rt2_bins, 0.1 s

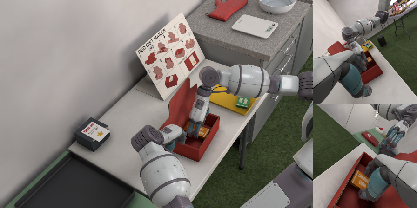R 610 -42 64, 8 1 -100, -9 100 0, 50, tips 20 22 153, 29 92 155, 6 92 155. L 597 158 145, 1 -17 -98, -6 98 -17, 59, tips 21 -18 153, 30 -98 154, 6 -98 155. Base. Camera 22 942 1338, 46 -55 -69, -81 -58 -8

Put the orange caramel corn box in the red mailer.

0 128 128 120 128 128 128 181 128 128 128 128 128 128 128 128 128 128 128 128 128 128 128 127 128 128 128 128 128 128 128 128 128 128 128 128
